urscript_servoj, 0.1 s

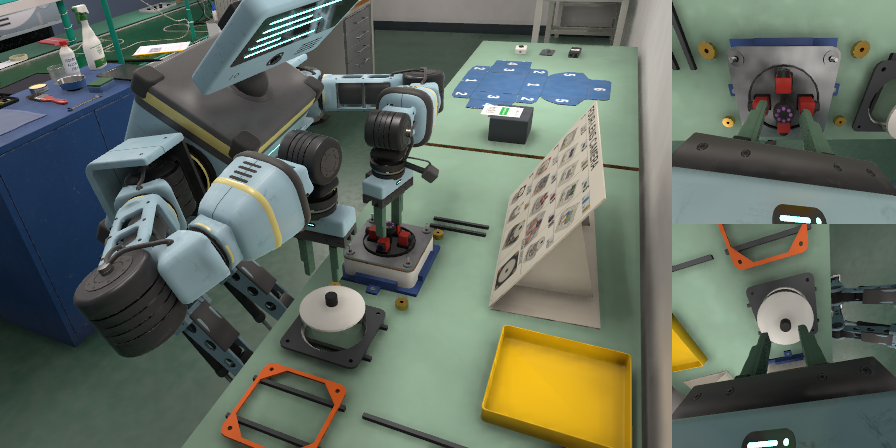R joints 133 62 -80 133 -73 99 -12, 368 -246 162, 0 2 -100, -100 8 0, 40. L joints 122 15 -83 109 93 -96 77, 408 1 100, -1 0 -100, -30 -95 0, 46. Torso joints 336. Base. Camera 668 -869 700, -33 77 -55, 93 35 -7
servoj([2.3159, 1.0738, -1.4032, 2.3277, -1.2674, 1.7328, -0.2036]) # right
rq_move(163) # right
servoj([2.1273, 0.2582, -1.4487, 1.9107, 1.6197, -1.6838, 1.3459]) # left
rq_move(148) # left
set_torso([0.336])
set_base([0.000, 0.000, 0.0000])

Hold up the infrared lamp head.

servoj([2.3161, 1.0729, -1.4025, 2.3303, -1.2663, 1.7323, -0.2002]) # right
rq_move(241) # left
